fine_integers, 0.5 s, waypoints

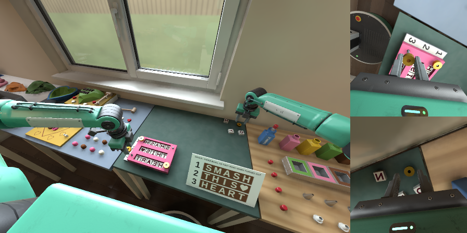R 744 -277 50, 14 -4 -99, -26 -96 1, 40. L 373 302 98, 1 0 -100, 98 18 1, 26. Base. Camera 136 19 586, 71 16 -69, 22 -97 0
74364,-27671,5017,30801,-4132,2298,3998,37349,30164,9802,20041,24108,32,2636,0,0,0

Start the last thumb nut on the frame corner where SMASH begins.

74359,-27668,5019,30799,-4133,2305,3998,37316,29688,6943,20041,24108,30,1600,-4,-16,-2
